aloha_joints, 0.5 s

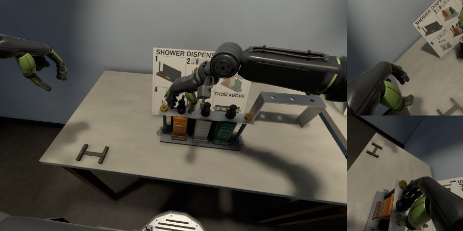R joints 97 27 -96 99 95 -50 0, 460 28 181, 0 -1 -100, 31 95 -1, 50, tips 15 14 124, 22 79 125, 4 79 125, -12 80 122, -28 81 109. L joints 136 89 -107 118 92 -80 21, 398 380 309, 0 -1 -100, -99 17 0, 33, tips 15 -23 125, 23 -71 125, 7 -71 125, -10 -40 66, -21 -39 59. Torso joints 425. Base. Head 7 50. Camera 99 11 570, 64 8 -77, 12 -99 0
[2.371, 1.551, -1.869, 2.056, 1.603, -1.393, 0.358, 0.34, 0.015, -0.023, 0.125, 0.023, -0.071, 0.125, 0.007, -0.071, 0.125, -0.010, -0.040, 0.066, -0.021, -0.039, 0.059, 1.693, 0.472, -1.680, 1.735, 1.666, -0.868, 0.000, 0.52, 0.015, 0.014, 0.124, 0.022, 0.079, 0.125, 0.004, 0.079, 0.125, -0.012, 0.080, 0.122, -0.028, 0.081, 0.109, 0.425, 0.000, 0.000, 0.000, 0.122, 0.873]

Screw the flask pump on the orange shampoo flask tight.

[2.373, 1.552, -1.867, 2.058, 1.604, -1.396, 0.359, 0.34, 0.015, -0.023, 0.125, 0.023, -0.071, 0.125, 0.007, -0.071, 0.125, -0.010, -0.040, 0.066, -0.021, -0.039, 0.059, 1.456, 0.301, -1.335, 1.345, 1.952, -1.397, -1.017, 0.52, 0.014, 0.014, 0.124, 0.021, 0.080, 0.126, 0.004, 0.079, 0.125, -0.012, 0.080, 0.122, -0.028, 0.081, 0.109, 0.424, 0.000, 0.000, 0.000, 0.121, 0.873]
